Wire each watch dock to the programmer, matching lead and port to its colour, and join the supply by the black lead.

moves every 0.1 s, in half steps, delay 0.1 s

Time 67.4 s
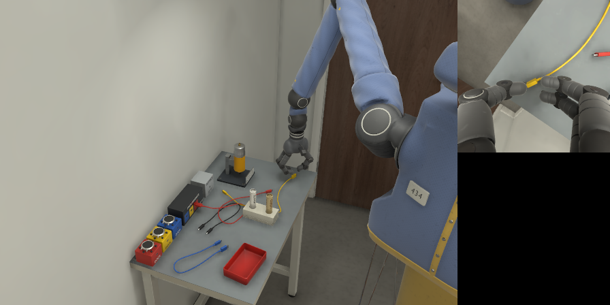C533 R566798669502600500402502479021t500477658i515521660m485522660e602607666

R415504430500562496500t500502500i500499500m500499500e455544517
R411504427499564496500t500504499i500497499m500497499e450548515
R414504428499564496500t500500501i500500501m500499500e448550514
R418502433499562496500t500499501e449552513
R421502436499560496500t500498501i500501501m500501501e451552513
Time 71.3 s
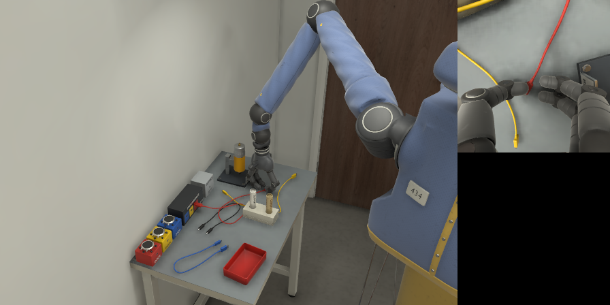C533 R534807651507600493430510570017t500479658i515519660m485519660e585627672

R507500491490500491500t500505500i500495500
R505500492489500489500t500501500i500499499m500499499
R502500493490500491500t500502499i500498499m500498499
R498500490493500492500t500504498i500496498m500496498
R499500487493500492500t500506498i500494498m500494498
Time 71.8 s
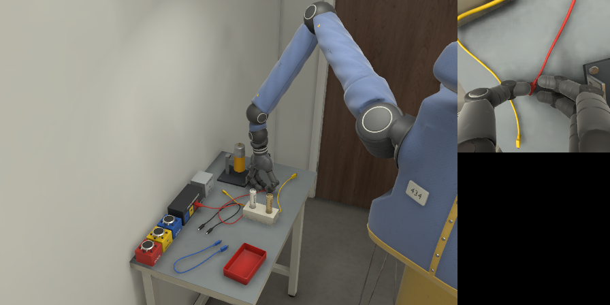C533 R535807650513598487431518570010t500484658i515516660m485516660e582628672

R501498487t500505498m500495498
R501498487t500504499i500496499m500496499
R503498486t500496503i500502502m500503502
R503498486
R504498488503500501500t500494503i500504502
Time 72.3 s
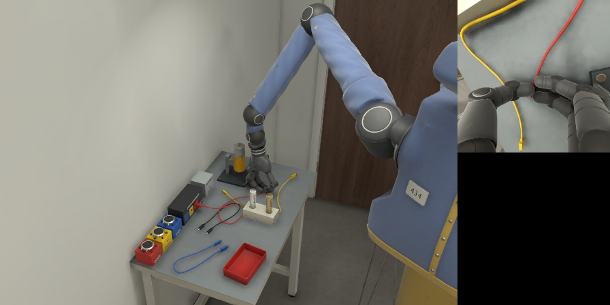C533 R535807647517597483431524569000t500490656i515510658m485510658e580629672

R504500488t500496503i500503502
R505502490501500502500
R503502490t500498502
Rt500500499
R502500493t500501499
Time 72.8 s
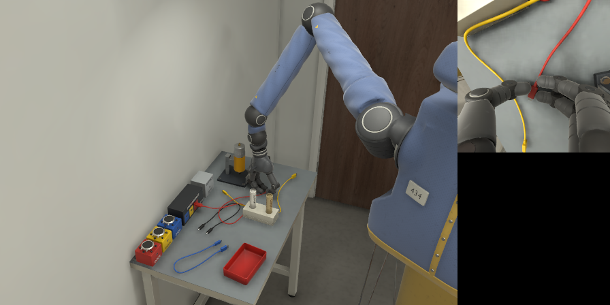C533 R536807645516597484431522569008t500484659i515515659m485515660e581629672

Rm500499500
hold
Ri500499502
hold
R502502493503500503500t500505500i500500501m500495500
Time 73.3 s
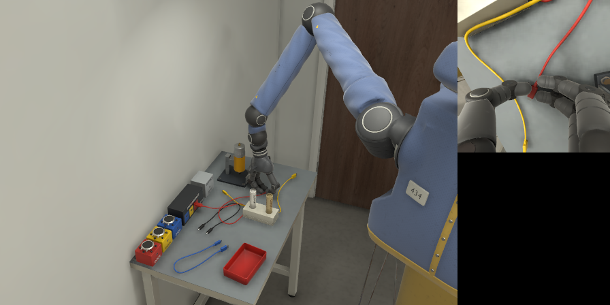C533 R536807645515597484431522569007t500485659i515515660m485514660e581629672

R503502492509500507500
R503502490509498507500t500500499i500499500m500499499
R502502493506498504500t500503497i500497499m500496497
Rt500504497i500495499m500494497
Rt500506497i500495499
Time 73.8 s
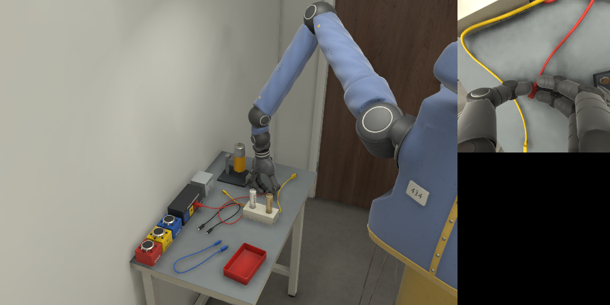C533 R536807644511599489430515570006t500485659i515514659m485514661e582628672

hold
hold
Ri500497499m500493497
Rt500507496i500496498
hold
hold
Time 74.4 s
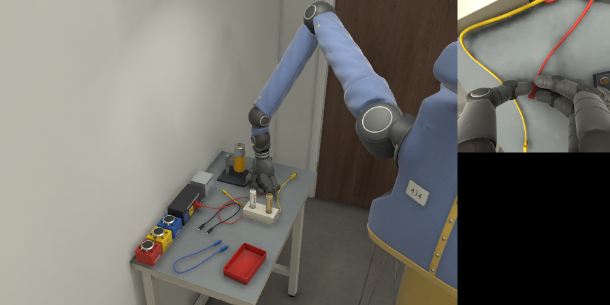C533 R536807644511599489430515570004t500486659i515512659m485514661e582628672

R501494497
R501488497
R501482497
R501474497
R501466497
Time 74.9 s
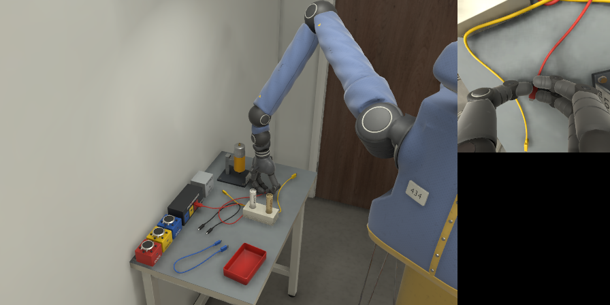C533 R536806644511599489430515570002t500487659i515508657m485514662e583627672

R502462499e519488499
R501474497e511496500
hold
R500498500
hold
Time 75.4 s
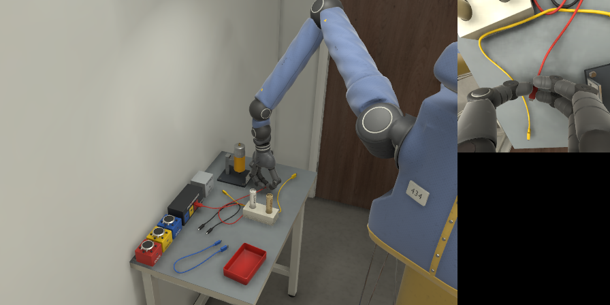C533 R536799644511599489430515570002t500487659i515508657m485514662e588623671

hold
R504492494491500493500
R505484490483500483500
R505482490479500480500
R503484490480500482500
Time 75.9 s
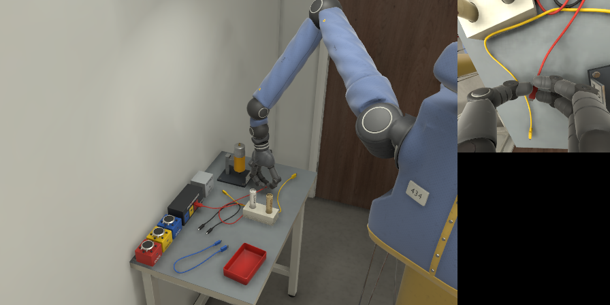C533 R537798644515598485431521569002t500487659i515508657m485514662e586623671

R503490492489500489500
R502494495496500495500
hold
hold
R496506512510500509500
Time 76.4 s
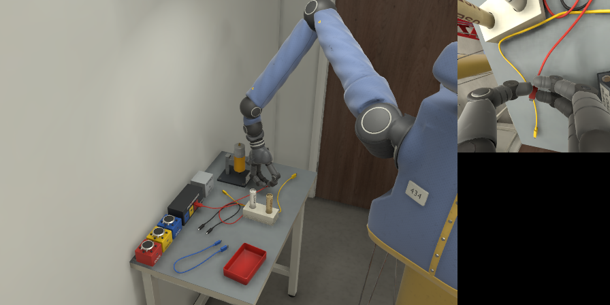C533 R537796642525593474434536566002t500487659i515508657m485514662e582624670

R490516525522502519500
R495528519527502526500
R498538507525502527500
R500540500518502519500
R500532500510502509500
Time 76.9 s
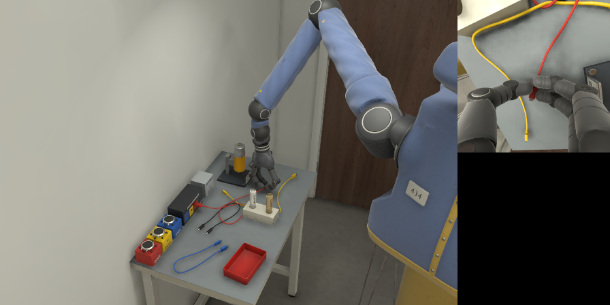C533 R536802646509599490431513571002t500487659i515508657m485514662e587624671

R497520499
R499510498
R501502497
Re500512504
hold
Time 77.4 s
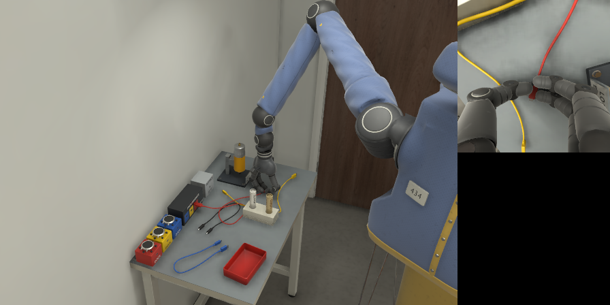C533 R535807647505600495431507572002t500487659i515508657m485515661e585627672

hold
Rt500507496i500499500m500491496
Rt500503497i500503501m500495497
Rt500496499i500509502m500502498
Rt500491501i500513503m500506499
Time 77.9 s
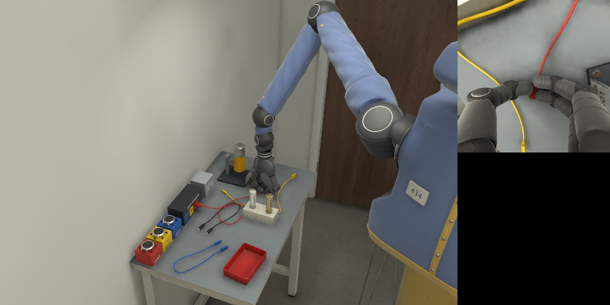C533 R535807647505600495431507572002t500487658i515509658m485515661e586628673

Rt500490502i500513503m500508500
Rt500493500i500511502m500506500
Rt500498500i500510503
Ri500509503
Ri500508503
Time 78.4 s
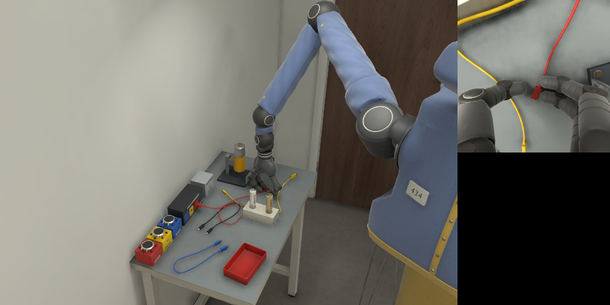C533 R536807647505600494431507572021t500477659i515520658m485522660e586628673

Ri500508503
R499494498
R495472491i500508504m500499500
R491452482500494500500
R487456471500474500500i500498500
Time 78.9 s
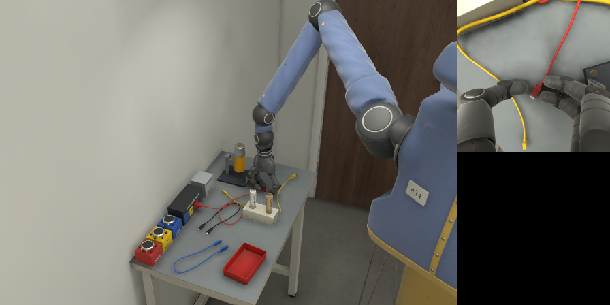C533 R535805646505600494431507572024t500477659i515526661m485522660e587626672

R484474463499454498500i500495498
R478486461501444497500i500494498
R479490463501446497500e457508493
R488494475499466498500
hold
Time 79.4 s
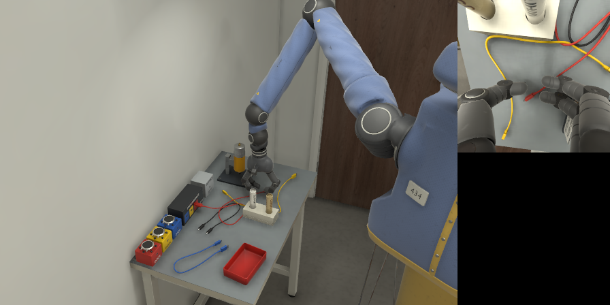C533 R530798637508600497409508540022t500477659i515522660m485521660e581622670

hold
hold
R509506518500524500500t500499499
R518516536500546500500t500501498i500498499m500498499
R524520544498552501500t500502500i500498500m500498500
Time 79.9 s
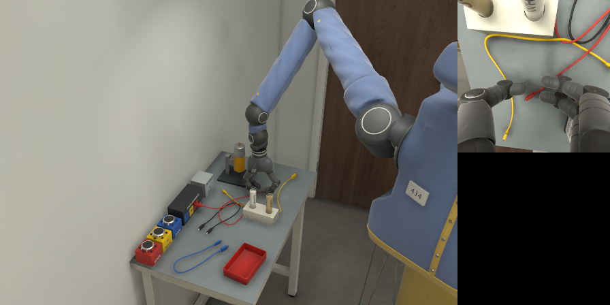C533 R531800639508600496412509546022t500477659i515522660m485521660e581623670

R522520541498548501500t500502499i500498499m500498499
R514522525500530500500t500504499i500496499m500496499
R502524506t500501500i500499500m500499500
R497516503t500503499i500497499m500498499
R497504510t500499501i500501501m500502501
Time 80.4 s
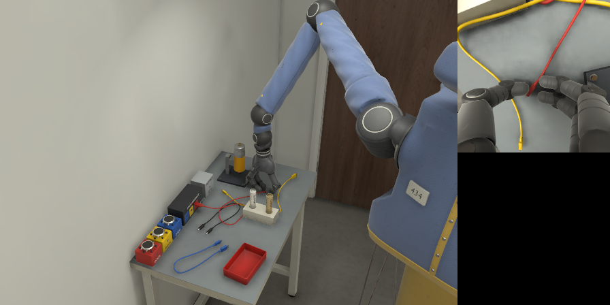C533 R534806646507600493428509568015t500480658i515518659m485518659e584626672

R497498514
R497496514t500498501i500502501
R496496512
R496498512
R495500510e497512503
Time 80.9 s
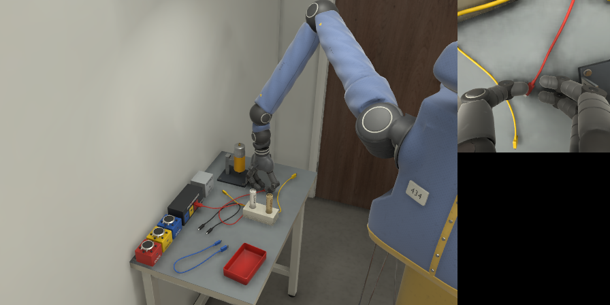C533 R533806650507600493427509568018t500479658i515519660m485520660e584626672

R497500508499502498500
hold
hold
hold
R498500501497500497500i500503500
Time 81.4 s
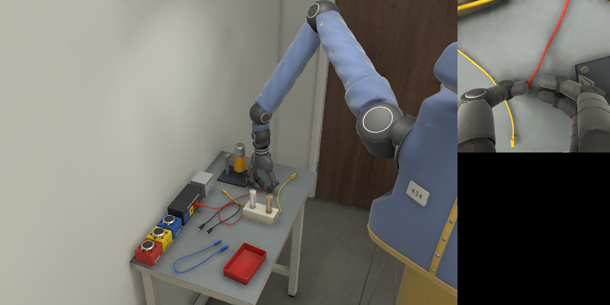C533 R533806652506600494428509569017t500479658i515518660m485520660e585627672

R499500498496500495500t500505500i500497500m500495500
R502500495492502490500i500496500
R505502492489502487500t500505500m500495500
R502502493489500487500t500501500i500499500m500499500
R499502492489500487500t500503498i500498499m500498499
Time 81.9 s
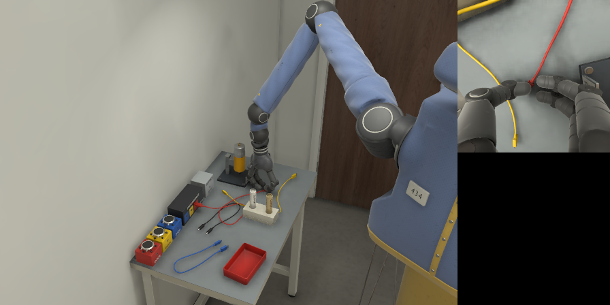C533 R534807651511599489429516568007t500485658i515514659m485515660e583627672

R498500488492500490500t500505497i500496498m500496497
R497500486493500492500t500506497i500496498m500495497
R499498486t500498502i500502501m500500501
R501498487i500504502
R501498487
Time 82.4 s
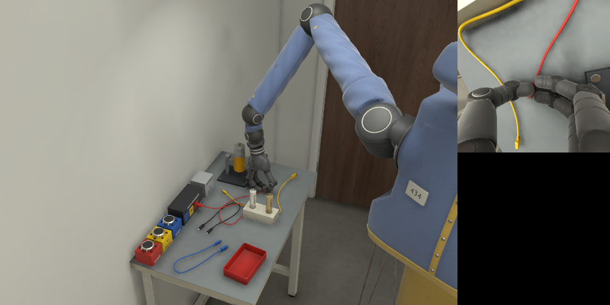C533 R534807648517597483430524567001t500488656i515511658m485512658e579629672

R501500485t500497503m500501501
R501500487503498501500t500497502i500501501
R503500486503498503500t500497502
R504502488t500498502i500501501
R503500490t500500501
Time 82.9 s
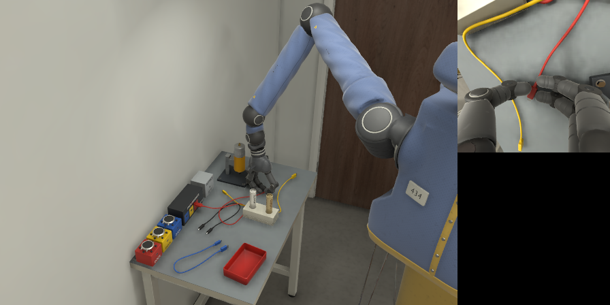C533 R534807646516597485429523567008t500484659i515514659m485514660e579629672

Rt500501500
hold
Rt500501499i500500502
hold
R500500494503500501500t500505500i500496501m500495500
R502502493507500508500t500505500i500495501
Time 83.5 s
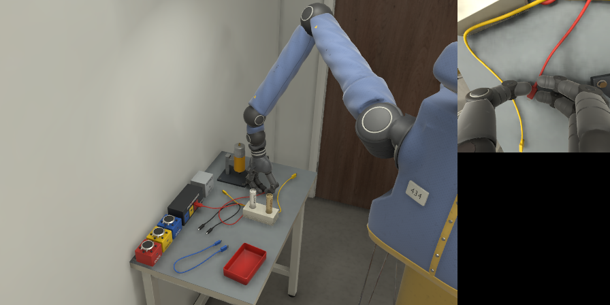C533 R535807645516597484429522567007t500485659i515515660m485514660e580629672

R503502490508500510500t500501499i500499500m500499499
R503502492t500504497i500498499m500496498
Rt500505496i500497498m500494497
Rt500506496i500496498
hold
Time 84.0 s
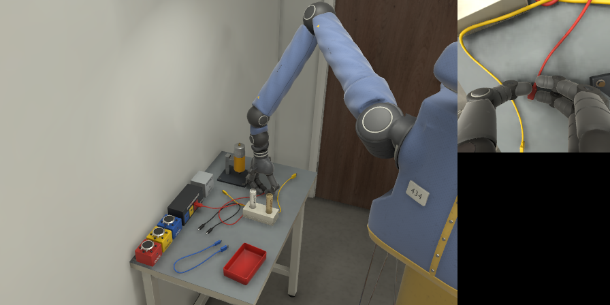C533 R534807645511599488429516568005t500486659i515512659m485514661e582628672

hold
Rt500507496i500498500m500493497
Rt500508496i500498500m500492497
hold
hold
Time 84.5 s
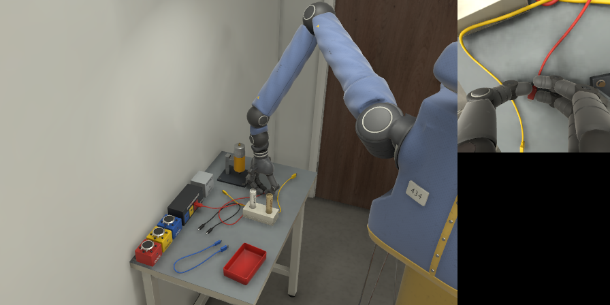C533 R535807645511599489429516568002t500486659i515508658m485514661e581628672

R501494497
R501488497
R501482497
R499474498
R499466498
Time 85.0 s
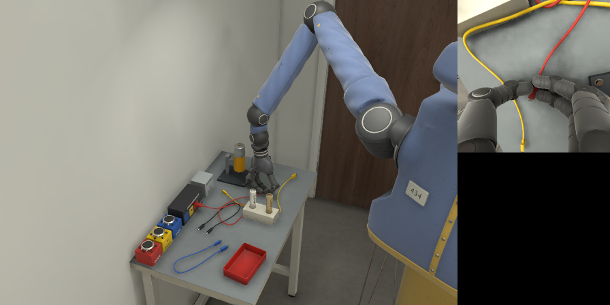C533 R535805645511599488429516568001t500487659i515507658m485515662e583627672

R502462499502500499500e514488499
R501474497
hold
hold
hold
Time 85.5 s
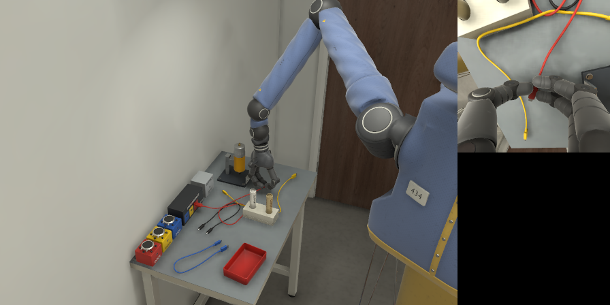C533 R535799644511599489428516568001t500487659i515507658m485515662e586623671

R507476506500496500500
R513454516497494499500
R518434525497492497500
R520426529493492494500
R519418531489494487500
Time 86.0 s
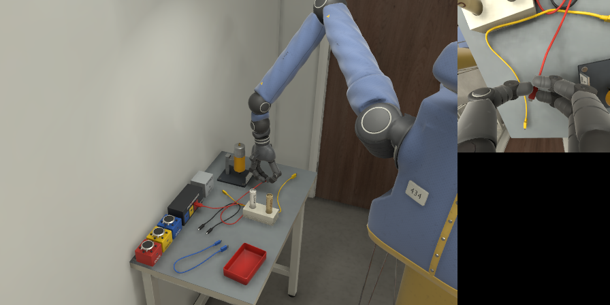C533 R537791648513598488426517565001t500487659i515507658m485515662e591617669

R516416530484496481500
R512420525475498469500
R509428522470500462500
R508454525476500471500
R510486531
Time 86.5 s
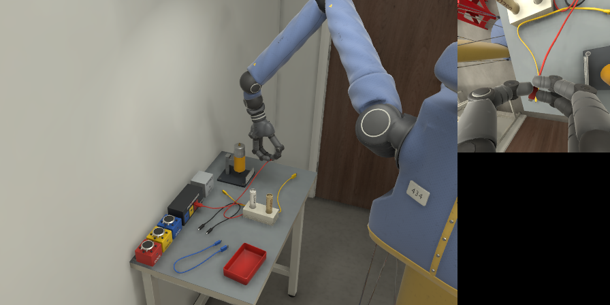C533 R542769656533590472430543557001t500487659i515507658m485515662e587606663

R515528528508500510500
R513564523527500530500
R508582514532498537500
R501588508529494536500e550544528
R494590507525488531500e525552527
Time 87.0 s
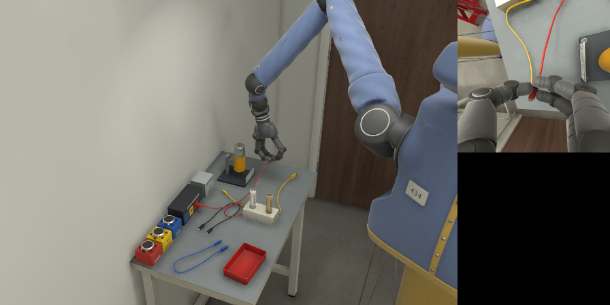C533 R544780663523595481426530560001t500487659i515507658m485515662e593608666

R493588505520486524500e503554525
R496576501513490516500
R499562496
R500548496503498503500
R501536497
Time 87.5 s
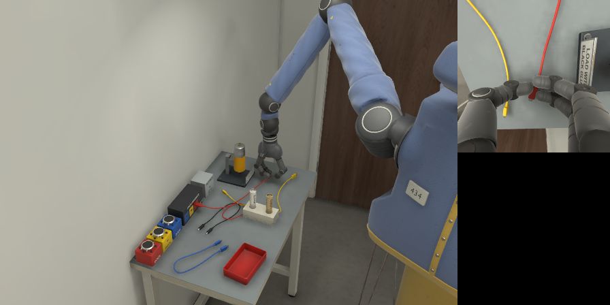C533 R542802665506600495417508556001t500487659i515507658m485515662e595620671

R499520496
R499508498
R501502497
hold
hold
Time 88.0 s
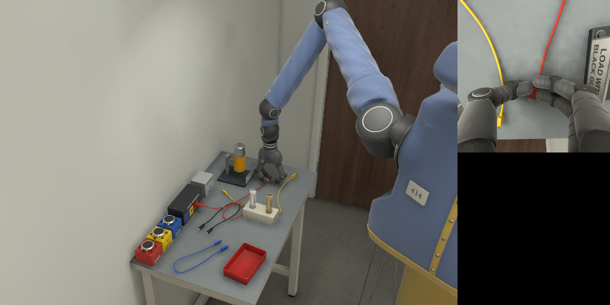C533 R542807665505600496417507555001t500487659i515507658m485515662e592624672

Rt500507496i500499500m500490496
Rt500504497i500502501m500493496
Rt500498499i500508502m500499498
Rt500493500i500511502m500503498
Rt500492500i500511502m500504499
Ri500510502
Rt500498500i500509503
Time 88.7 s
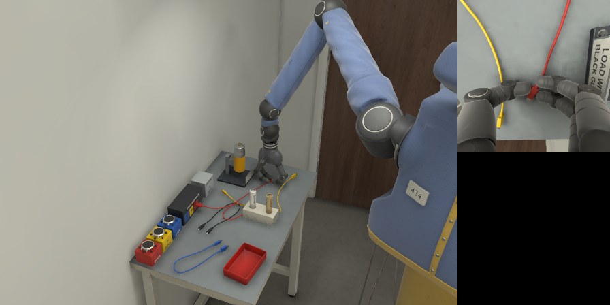C533 R542808665505600496417507555011t500482659i515513658m485517660e592624672

Ri500508503
Ri500507503
Ri500507503
hold
Ri500507504
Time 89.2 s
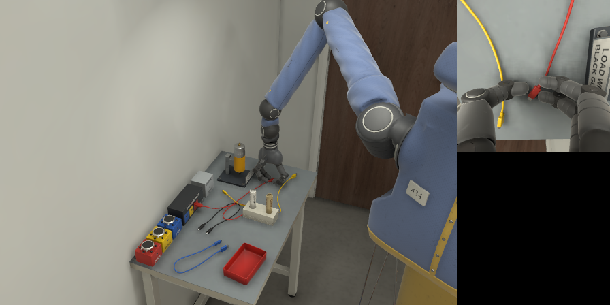C533 R543807665505600496417507555016t500480659i515518659m485519660e592624672

hold
R497498499
R492498497499496498500
R485498495499490498500i500507505
R482498492499488498500m500499499
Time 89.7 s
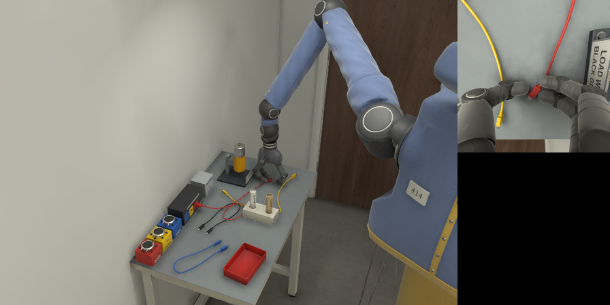C533 R542807665506600496416507553017t500480659i515519660m485519660e591624672

R484500491499488498500i500506504
R488502492499492498500
R493504494
hold
hold
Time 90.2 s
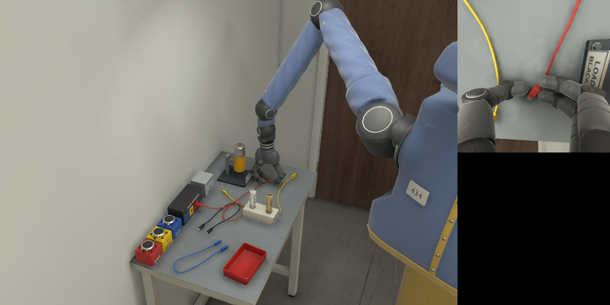C533 R540807664507600496412508548016t500480659i515518659m485519660e588624672

Rt500504500i500500503m500496501
R495504493t500505500i500497501
Rt500505500i500496501m500500501
Rt500504500i500499501m500502500
Rt500504500i500501501
Rt500504500m500501499
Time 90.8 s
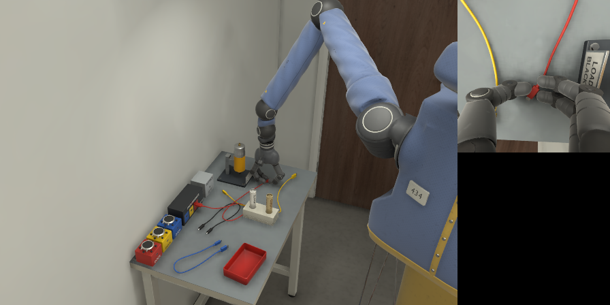C533 R539807664506600496412507548008t500485659i515515659m485517661e588625672

Rt500504500
Rt500504500
Rt500502498i500498500m500496499
Rt500506495i500494498m500492497
Rt500509493i500491497m500489496
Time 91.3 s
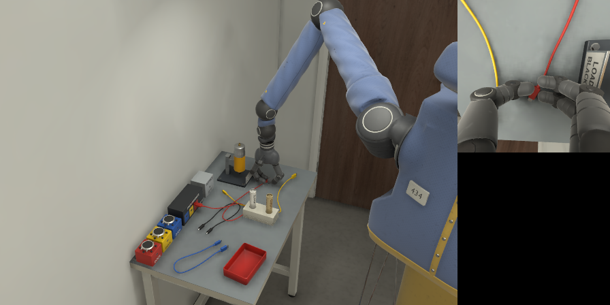C533 R539808664506600496413507548005t500489659i515515659m485518660e588625672

hold
hold
Rt500509494
hold
Rt500510494i500499500m500488496
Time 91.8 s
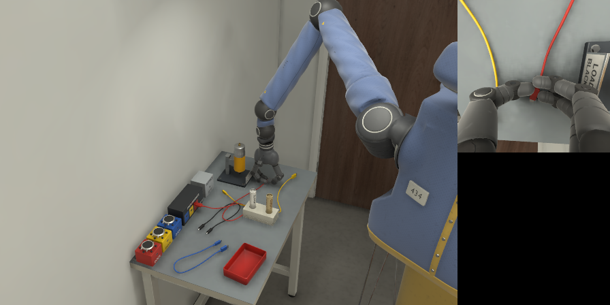C533 R539808664507600496412508548000t500490658i515507656m485518660e587625672

R500494496
R501488497
R501482497
R503474497t500510494i500498500m500486494
R501466497
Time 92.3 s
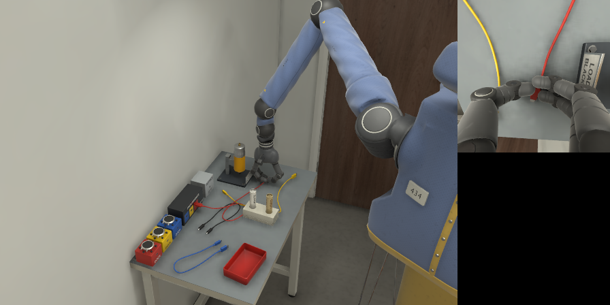C533 R539806664507600496412508547000t500491658i515506656m485519662e588623672

R499462498
R501474497
hold
hold
hold
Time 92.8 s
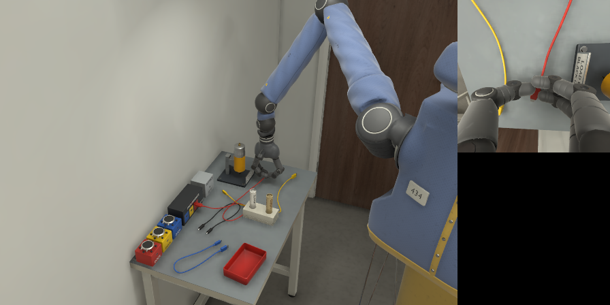C533 R539799664507600496412508547000t500491659i515505657m485519662e591619670

R512510498502502499500
R523522498503506501500e502524510
R518530497
R510532498501504502500
R503524497
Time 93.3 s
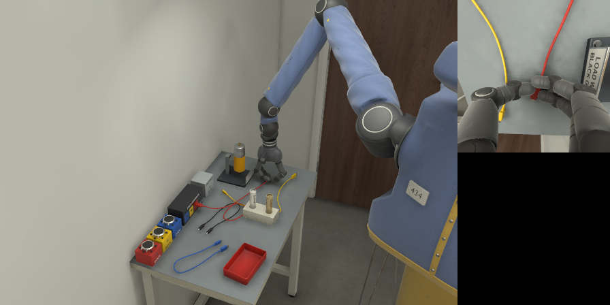C533 R542805664506600496414508550000t500491659i515505657m485519662e592622672

R499510496
hold
R501500497
hold
hold
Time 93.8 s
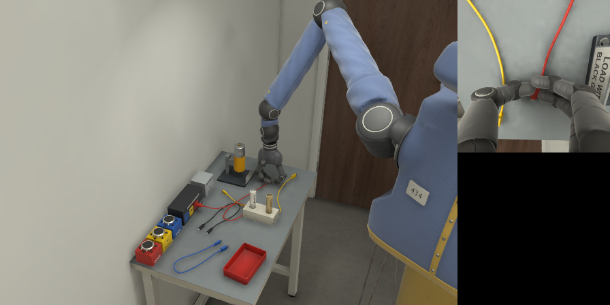C533 R542807664506600496414507551000t500491659i515505657m485519662e591624672

Rt500505497m500492497
Rt500501500i500499500m500499500
Rt500498500i500502500m500502500
Rt500497499i500503500m500503500
Rt500496499i500505500m500505500
Rt500490500i500510501m500509500
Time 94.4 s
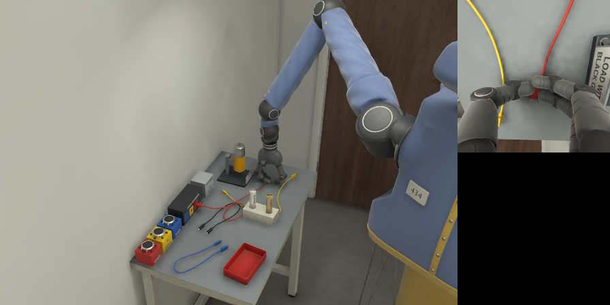C533 R542808664506600496414507551001t500490659i515507657m485519661e591624672

Rt500489500i500512502m500511500
Ri500510502m500510499
Ri500507502
Ri500506502
Ri500506503m500497500
